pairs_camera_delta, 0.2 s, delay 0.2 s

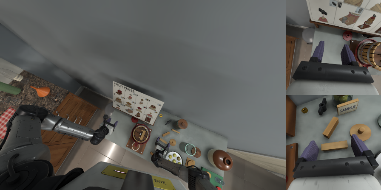R 191 437 891, 46 -51 73, 85 49 -19, 94. L -238 215 756, 25 -27 93, 92 37 -14, 50. Base. Head 11 69. Camera 1023, 0 -36 -93

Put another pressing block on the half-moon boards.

R: position x=+0 y=+0 z=+0 rotation rx=+0.0 ry=+0.0 rz=-0.1 grip=-48 | L: position x=+0 y=+0 z=+0 | base forward=+0 left=+0 turn_left=+0.0
